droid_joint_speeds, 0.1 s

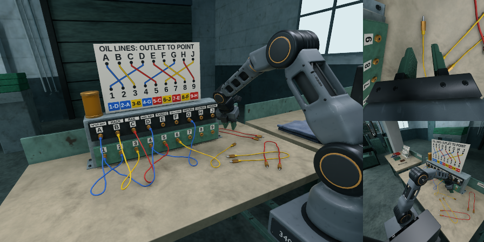R joints 90 30 94 -31 48 80, -13 -523 138, -38 -20 -90, -48 88 0, 31. Torso joints 499. Base. Camera 550 180 452, -38 -88 -30, -91 41 -5

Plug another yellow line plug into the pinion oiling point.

[0.13, 0.56, -0.28, -0.10, -0.08, 0.49, 0.67, 0.000, 0.000, 0.000, 0.00]
